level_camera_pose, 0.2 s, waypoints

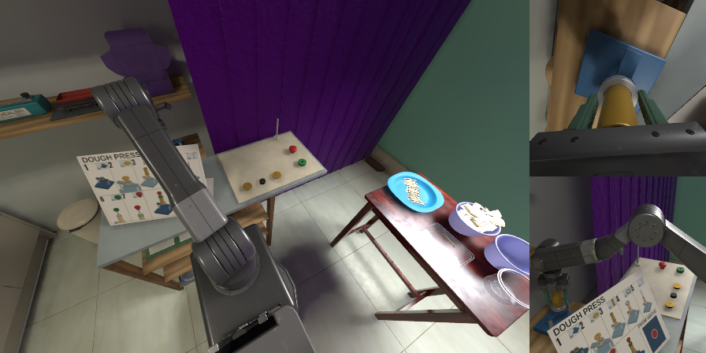R -514 590 710, 0 100 0, 77 0 -64, 59. Base. Camera 715, 0 79 62, 100 0 0
R372648428500600500577500436059 B500500500

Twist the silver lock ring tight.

R372648428500600501538500407049
